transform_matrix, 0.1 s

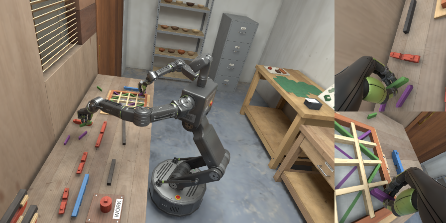R 532 -78 73, -3 -9 -100, 97 -26 -1, 6, tips 15 36 124, 23 56 125, 6 57 125, -10 42 57, -22 41 52. L 555 538 93, 5 20 -98, -97 23 0, 6, tips 14 -36 125, 24 -56 126, 6 -58 125, -10 -42 57, -22 -41 52. Base. Camera -332 1327 984, 33 -77 -54, -87 -48 14
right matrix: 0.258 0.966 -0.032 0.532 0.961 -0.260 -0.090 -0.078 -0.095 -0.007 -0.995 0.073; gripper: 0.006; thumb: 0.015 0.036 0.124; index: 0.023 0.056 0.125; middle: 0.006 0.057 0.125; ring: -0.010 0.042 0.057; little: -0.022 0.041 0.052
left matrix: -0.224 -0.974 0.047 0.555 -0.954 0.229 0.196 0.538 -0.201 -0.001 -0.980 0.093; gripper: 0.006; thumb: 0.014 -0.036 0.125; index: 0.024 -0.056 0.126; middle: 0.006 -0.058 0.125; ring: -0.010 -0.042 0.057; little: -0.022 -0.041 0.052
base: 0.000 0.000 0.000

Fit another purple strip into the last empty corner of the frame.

right matrix: 0.257 0.966 -0.036 0.531 0.961 -0.260 -0.098 -0.078 -0.104 -0.009 -0.995 0.065; gripper: 0.000; thumb: 0.017 0.045 0.123; index: 0.022 0.051 0.123; middle: 0.006 0.053 0.123
left matrix: -0.224 -0.973 0.046 0.555 -0.953 0.229 0.197 0.538 -0.202 0.000 -0.979 0.093; gripper: 0.000; thumb: 0.016 -0.046 0.122; index: 0.023 -0.050 0.124; middle: 0.006 -0.054 0.123; ring: -0.010 -0.042 0.058; little: -0.021 -0.041 0.052
